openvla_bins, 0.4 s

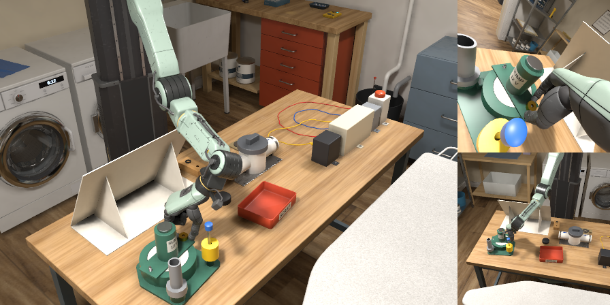R -129 233 1327, 2 85 52, -99 -4 10, 14, tips 21 34 148, 20 79 151, 8 54 84, -14 50 74. Base. Camera 1819, -1 -85 -53

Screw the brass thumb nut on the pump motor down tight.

128 128 128 128 128 128 14 112 135 128 143 122 128 128 128 128 128 128 128 128 128 128
